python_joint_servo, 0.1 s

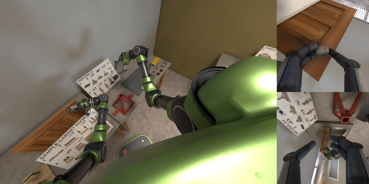R joints 11 30 88 54 -79 167, 676 -161 372, -1 63 -77, -91 -33 -27, 36, tips 0 -27 146, 12 26 146, -12 26 147. L joints -23 12 76 -106 -108 -76, 553 271 286, 27 88 -38, -20 44 88, 24, tips 0 22 145, 12 -22 147, -12 -18 147. Torso joints 730. Base. Camera 94 -34 960, 45 -25 -86, -48 -88 0
right.servo_j([0.194, 0.517, 1.531, 0.947, -1.378, 2.907])
right.gripper.move(0.036)
right.move_thumb(0.000, -0.027, 0.146)
right.move_index(0.012, 0.026, 0.146)
right.move_middle(-0.012, 0.026, 0.147)
left.servo_j([-0.397, 0.218, 1.334, -1.854, -1.878, -1.324])
left.gripper.move(0.024)
left.move_thumb(0.000, 0.022, 0.145)
left.move_index(0.012, -0.022, 0.147)
left.move_middle(-0.012, -0.018, 0.147)
torso.move(0.730)
base.move(0.000, 0.000, 0.000)

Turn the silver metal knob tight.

right.servo_j([0.194, 0.516, 1.533, 0.947, -1.379, 2.907])
left.servo_j([-0.383, 0.190, 1.481, -1.703, -1.875, -1.292])
left.gripper.move(0.032)
left.move_thumb(0.000, 0.026, 0.145)
left.move_index(0.012, -0.027, 0.147)
left.move_middle(-0.012, -0.025, 0.147)
